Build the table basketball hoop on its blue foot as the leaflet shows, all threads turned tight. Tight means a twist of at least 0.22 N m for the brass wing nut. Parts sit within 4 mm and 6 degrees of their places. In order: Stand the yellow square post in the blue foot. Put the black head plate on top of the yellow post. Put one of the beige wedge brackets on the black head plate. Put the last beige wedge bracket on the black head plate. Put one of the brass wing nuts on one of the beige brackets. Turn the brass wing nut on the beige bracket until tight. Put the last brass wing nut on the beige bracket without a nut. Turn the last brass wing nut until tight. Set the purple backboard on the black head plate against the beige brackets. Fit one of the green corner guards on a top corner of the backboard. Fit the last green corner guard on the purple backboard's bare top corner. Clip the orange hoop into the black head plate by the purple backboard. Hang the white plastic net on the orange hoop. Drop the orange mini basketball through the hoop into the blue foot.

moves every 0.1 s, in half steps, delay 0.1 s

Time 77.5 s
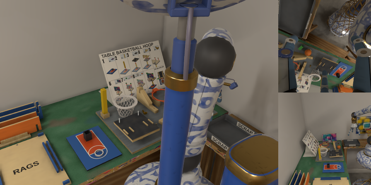C532 R565646462500600501415500448142t500418647i571541647m429541647e542562387

hold
R500494500
R500482500e500482500
R500464500e500464500
R500452500e500456500
R500450500e501458498
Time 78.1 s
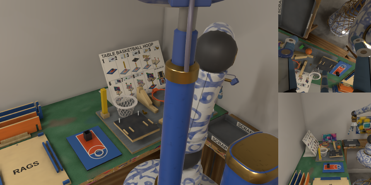C532 R565639462500600501415500448142t500418647i571541647m429541647e542556386

R500454500e501458498
R500458500e500458500
R500466500e499458502
R500480500e497466505
hold
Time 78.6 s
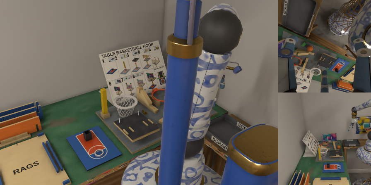C532 R565629462500600501415500448142t500418647i571541647m429541647e542545387

hold
hold
hold
hold
B496499500
B486497500
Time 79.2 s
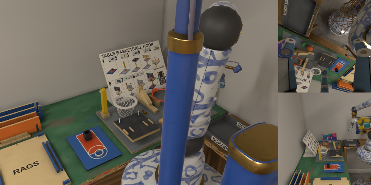C532 R565629462500600501415500448142t500418647i571541647m429541647e543545386

B472495500
B460493500
B450491501
B443489501
B439489501
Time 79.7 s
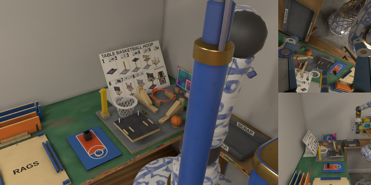C532 R578629447500600501415500448142t500418647i571541647m429541647e558545370

B440489500
B443489500
B451490500
B461493501
B473495500
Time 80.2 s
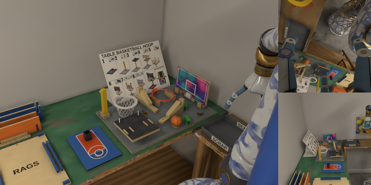C532 R599629425499600501415500448142t500418647i571541647m429541647e577545348

B486498500
hold
hold
hold
hold
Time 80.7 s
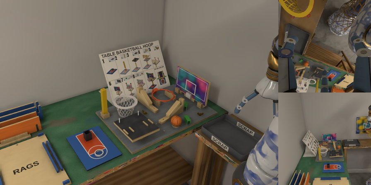C532 R602629421500600501415500448142t500418647i571541647m429541647e579545346

hold
hold
R479506516505514503500t500504500i497498500m503498500
R455514533512530504500t500509500i492495500m508495500
R429522549519546503500t500512500i490494500m510494500
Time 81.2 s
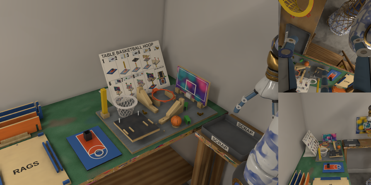C532 R599630423498600503411500454142t500421647i569540647m431540647e579544346

R413528559526556502500t500510500i491495500m509495500
R405530565530562503500t500507500i491495500m509495500
R404530568530562506500t500505500i491495500m509495500
R403532570530562515500t500505500i491495500m509495500
R401532569530560526500t500506500i491495500m509495500
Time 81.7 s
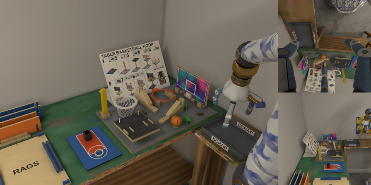C532 R575638441503597526400502506110t500435647i554531647m446531647e575544351

R401532569529558532500t500507500i491495500m509495500
R401532569529558537500t500508500i491495500m509495500
R404532568526556542500t500508500i490494500m510494500
R404532568523554547500t500508500i490494500m510494500
R403532570522550551500t500508500i496497500m504498500
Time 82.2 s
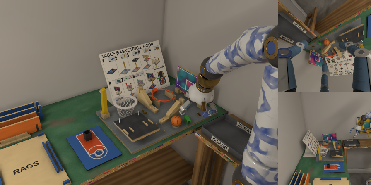C532 R549646460494587548422465553082t500446647i540523647m460523647e567545367

R401532569521548553500t500508500i495497500m505497500
R401532569517548555500t500511500
R399532568516546557500t500504499i492496498m507496498
R403532570513542560500t500514497i481489494m519489494
R403532570511540563500t500502500i499500500m501500500e449546575
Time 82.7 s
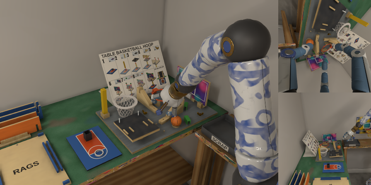C532 R522655479480572566478431569060t500458647i531518646m468518646e550553385

R406532572507538566500t500501500i506503501m495503501e458554580
R403534570506534570500t500497501
R405534571502528572500i505503501m495503501
R406532572498524577500
R406532572492522579500
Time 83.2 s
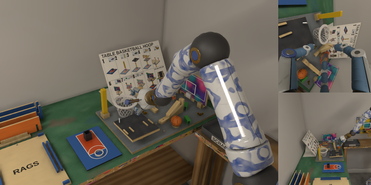C532 R495663498464552577544437564061t500461646i533519646m467519646e544570408

R405534571490520578500
R407532570490516575500
R413530567490512569500
R430524555492510556500
R449518540494506544500
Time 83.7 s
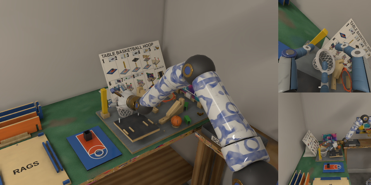C532 R470671516449531580581487557062t500461646i534520647m467519647e544597427

R474508521497502523500
R494502508500500509500
hold
hold
hold
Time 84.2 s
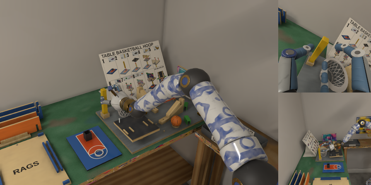C532 R465672520446524581583501555062t500461646i534520647m467519647e545603430

hold
R488504510
R479508521502500501500
R474510525
R477508529
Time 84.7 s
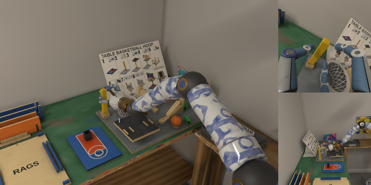C532 R462674524446524581583500556062t500461646i534520647m467519647e542608430

R482506527
R486506520
R493502510
hold
hold
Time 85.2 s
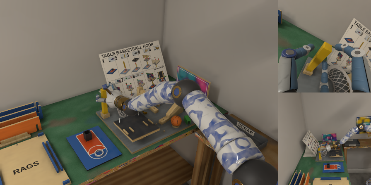C532 R459675528446524581583500556062t500461646i534520647m467519647e540614431

Rt500502500i498498500m502498500
Rt500508500i493496500m507496500
Rt500512500i489494500m510494500
Rt500512500i489494500m511494500
Rt500512500i489494500m511494500
Rt500512500i489494500m511494500
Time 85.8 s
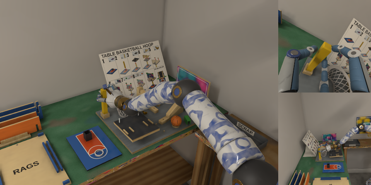C532 R459675528446523581583500556037t500474646i523513647m477513647e540614431

Rt500503499i495497498m505497498
Rt500514492i483488489m517489489
Rt500525484i472481477m528481477
Rt500531480i470479474m530480475
Rt500531481i477479479m519480483
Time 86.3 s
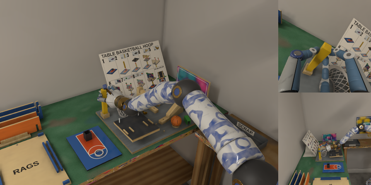C532 R459675528446523581583500556015t500479645i509511643m495511640e540614431

Rt500532480i478477479m512478487
Rt500530482
R500488500503500499500m510477488
R500476500
R500462500t500531481i480476479m509476487
R500458500
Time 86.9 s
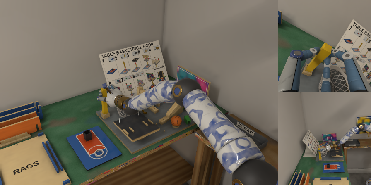C532 R459672528446523581583500556014t500479645i508510643m497510640e540610430

R500462500i481476479m508475488
R500472500m507475489
R500482500i482475480m506475489
hold
Rt501533480i483475480m504475490
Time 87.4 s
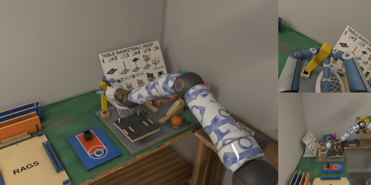C532 R459664528446523581583500556014t500478645i508509643m497510640e541606429

Rm503474491
R501496498
R497482492498498499500t501533479i484475481m501474491
R493466479
R481462453498498499500i485475481m500474491e488446474
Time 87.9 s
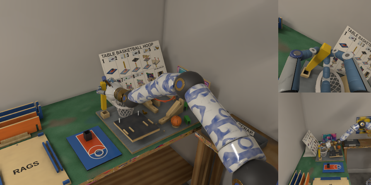C532 R458662527445524580583500556014t500478646i508509643m497509641e541602428

R473470429498496499500
R467482414496496498500t501534478i486474481m499475492
R465490409
R462494405499498497500
R462498405497496496500t501535478i486473481m498475493
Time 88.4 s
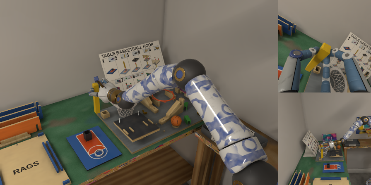C532 R450657506443526578581500559014t500477646i509508643m496509641e536588419

R466504412496496498500
R469512422498496499500
R477524444
R487530467498498499500
R495522487
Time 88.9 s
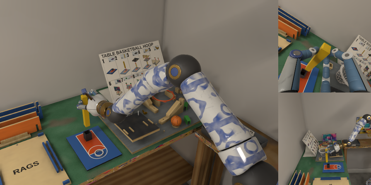C532 R442660486442528576579499561014t500477646i508508643m496508641e530586414

hold
hold
Rt501535477i486474482m497476494
hold
R501502498498500499500
R503508499499498497500
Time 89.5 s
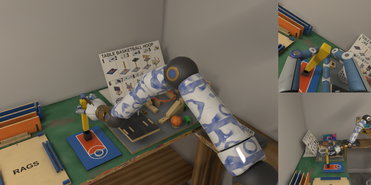C532 R442662485441528576579500561014t500477646i508508643m496509641e530586414

R503510499499498497500
R504510500t501536477
R503510499498500499500t501536476
R503510499
R500510500
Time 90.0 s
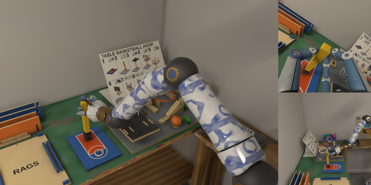C532 R443665485441530575578499562014t500477646i508508643m496509641e530587415

R500510500
R500510500
R500510500
R500510500
R501510498
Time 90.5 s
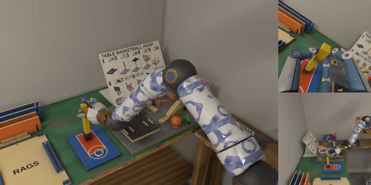C532 R443668485441530575578499562014t500477646i508508643m496509641e529590416

R501510498
R500510500
R500510500
R500510500
R500510500
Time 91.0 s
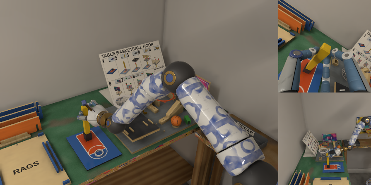C532 R443671485441530575578499562014t500477646i508508643m496509641e529592417

R500510500
R501510498
R501510498
R500510500
R500510500
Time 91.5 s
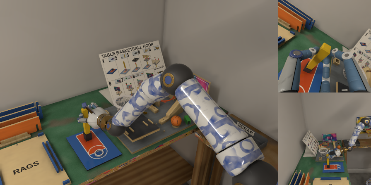C532 R443674485441530575578499562014t500477646i508508643m496509641e528594418

R500510500
R500508500
R501508498
R500500500500500500500
hold
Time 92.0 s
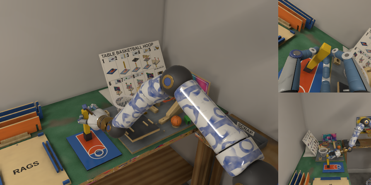C532 R443675485441530575578499562014t500477646i508508643m496509641e528595418

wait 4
Rt501531481i484480484m501482495
Rt500514494i494490495m501493499
Rt500499500i501500500m499500500
Ri501500500m499500500
Rt500499500i502500500m498501500
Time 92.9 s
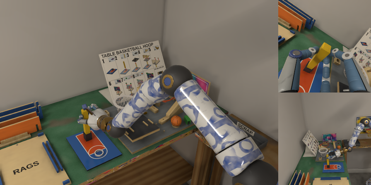C532 R443675485441530575578499562018t500474646i509510644m495510642e528595418

Rt500499500i502500500m498501500
Rt500496499i505502500m495502500
Rt500489500i518507502m482507503
Rt500487500i522509502m479508504
Rt500492501i516506502m482506504
Rt500499500i507503501m489503502
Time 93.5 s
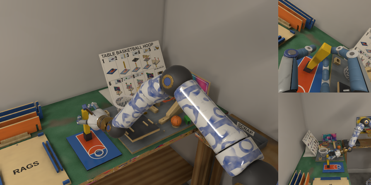C532 R443676485441530575578499562049t500463646i527517646m477516645e528595418

Rt500503500
R501500498
R508494488
R519488476501500498500m499500500
R523486471518498491500
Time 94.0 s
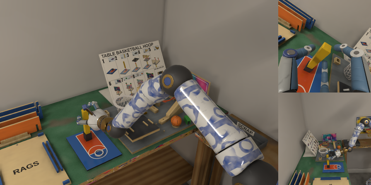C532 R444675484441530575578499562055t500464646i531518646m470518646e529592417

R520486474538496481500
R515488478550496476500
R513488482553500475500
R511490487546502478500
R507494490536502482500
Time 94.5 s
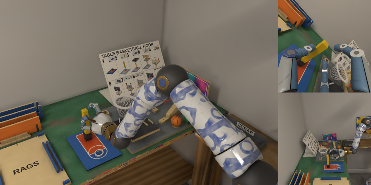C532 R449671478443511582573462556055t500464646i531518646m469518646e521594412

R504496493521502490500
hold
hold
R500500500500500500500
Ri499499500m501500500
R511504483t500502500i497498500m503498500
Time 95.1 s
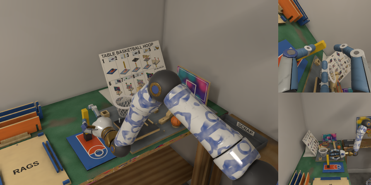C532 R449670476445504583571450550055t500464646i531518646m470518646e519595411

R524510461t500500501i500499500m500500501
R535516435498500499500t500503499i496497499m504498499
R544522417t500501500i500500501m499500500
R552524405498500499500
R556524401i501501501
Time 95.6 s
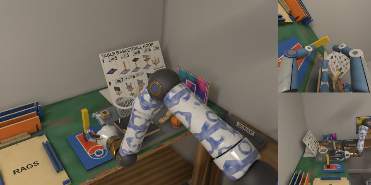C532 R458674461444506583570450551050t500467646i528516646m472516646e517593408

R564528407
R572534417498502499500
R586538444
R599540475498500499500
R602540515498500499500
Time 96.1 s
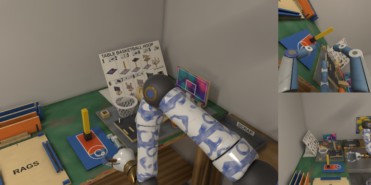C532 R478683441445508583570450552052t500466646i529517647m470517646e515601410

R596536550498500499500
R587532572
R579530584498502499500
R572528585e539514535
R569524581499500497500e537514529
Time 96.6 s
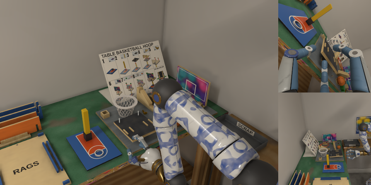C532 R501692457445509583570450552052t500466646i529517647m470517646e525608421

R557518566
R542514550
R523508529498502499500
R510502512
hold
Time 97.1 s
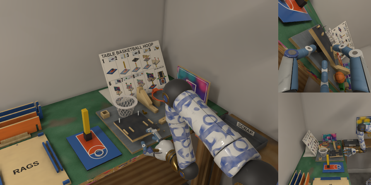C532 R513696471445511583569450553052t500466646i529517647m470517646e531610426

hold
hold
hold
R488506516501498503500
R475512537
R464512554502500501500
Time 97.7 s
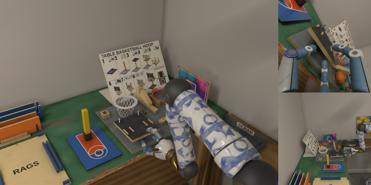C532 R511697473444510582569451553052t500466646i529517647m470517646e531611426

R456508565
R456506565
R462506559e489504495
R472504544
R480502530
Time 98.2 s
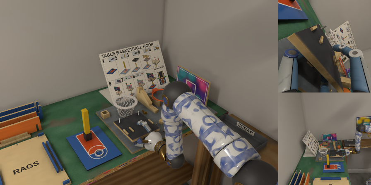C532 R500699489444509582569450552052t500466646i529517647m470517646e530614426

R491500518
hold
R500500500
Rt500502500i497498499m502499500
Rt500508500i492495499m507497500
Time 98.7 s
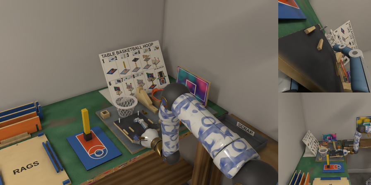C532 R498699492444509583569450552051t500467646i529517647m471517646e530614426

Rt500511500i489494499m510495500
Rt500511500i490494500m510495500
Rt500511500i490494500m510494500
Rt500511500i491495500m510494500
Rt500502499i497498499m502498499
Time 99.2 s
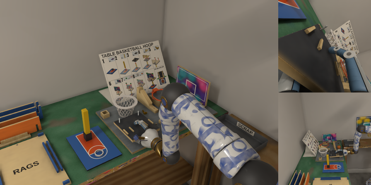C532 R498699492444509583569450552019t500483647i515509647m484509647e530614426

Rt500506496i490494494m509495495
Rt500511493i483490489m514492491
Rt500513493i482489488m515492491
Ri481488488m512496494
Rt500512494i478486485m512499495
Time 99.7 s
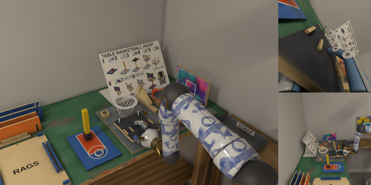C532 R498699493444509583569450552009t500488644i514508646m491502642e530614426

R501498498t500514493i476484483m514499494
R501488498t500515492i474483481m515498492
R501478498t500514492m516499492
R501466498i475481480
R501460498i476481481m516500492
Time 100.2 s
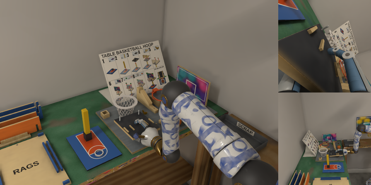C532 R498696492444509583569450552008t500489643i513509646m491502642e530610425

R501458498
R501458498i477481481m516501492
R501464498
R500474500t501512493m516503493
R499484502
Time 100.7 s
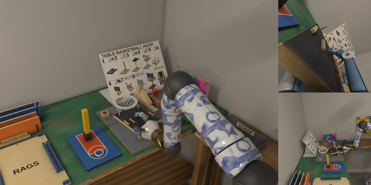C532 R498686492444509583569450552007t500490643i514509646m492501642e531601423

Ri477480481m516504494
hold
R501500498i477479480m515505494
R498498499
R480486499t501512494i476479480m515507495
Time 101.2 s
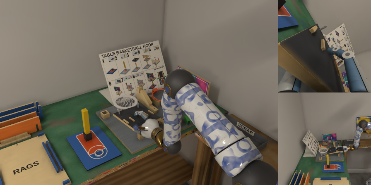C532 R498686492444509583569450552007t500490643i514508646m492501642e531601423

R461472498502500501500
R438460498504500500500
R423450498506500501500t501512494i476479479m515508495
R416444499506502501500
R414440498e469470463
